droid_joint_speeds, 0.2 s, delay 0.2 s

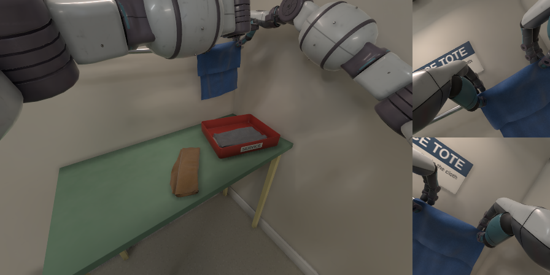R joints 130 51 -62 67 87 -42 -6, 1023 -409 423, 60 22 -77, 73 23 64, 1, tips 22 49 152, 29 69 154, 6 72 153. L joints 146 -4 -93 65 29 -81 89, 979 -229 409, 70 8 -71, -68 -21 -70, 15, tips 21 -42 154, 30 -77 156, 6 -78 155. Torso joints 269. Base. Head -17 33. Camera 266 -26 437, 80 -25 -54, -29 -96 0

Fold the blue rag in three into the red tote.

[0.00, 0.00, 0.00, -0.01, 0.00, 0.00, 0.00, 1.00, 0.000, 0.000, 0.000, 0.000, 0.000, 0.000, 0.000, 0.000, 0.000, 0.01, 0.01, 0.01, 0.03, 0.00, -0.02, -0.01, 1.00, 0.000, 0.000, 0.000, 0.000, 0.000, 0.000, 0.000, 0.000, 0.000, 0.000, 0.000, 0.000, 0.00, 0.00, 0.00]
